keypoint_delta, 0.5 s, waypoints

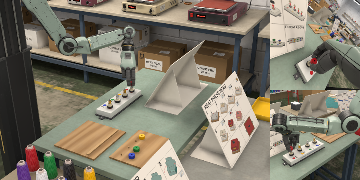R -35 891 1951, 0 100 0, -6 0 -100, 22, tips 19 36 148, 31 78 150, 7 77 150, -13 51 68. Base. Camera 988, -1 43 90, 100 2 0

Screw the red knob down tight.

R500500499476500502522500501t500498500i500503500m500503500r500500500 B500500500
